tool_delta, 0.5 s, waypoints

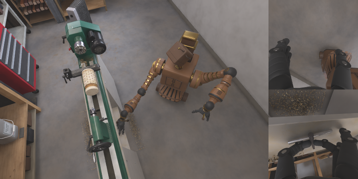R -287 1670 457, -37 82 -43, 48 -22 -85, 4, tips 0 -14 129, 23 79 145, 0 8 131, -23 79 145. L 564 1445 513, 0 100 0, -89 0 45, 126, tips 0 76 145, 23 -74 147, 0 -74 147, -23 -74 147. Camera 1682, -6 87 50, 100 6 0

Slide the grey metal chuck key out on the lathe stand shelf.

R517420467500500500496t500510494i500500500m500485490r500500500 L500500500
